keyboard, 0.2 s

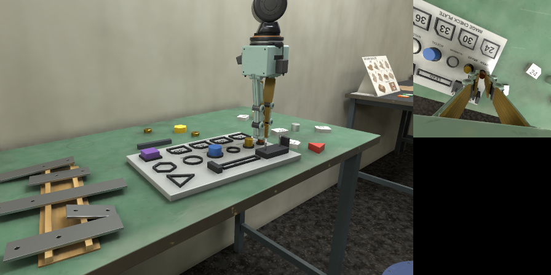R 162 243 818, 0 100 0, 66 0 75, 17. Base. Camera 1153, 0 31 95, 100 0 0

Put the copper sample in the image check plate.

> f4 x9
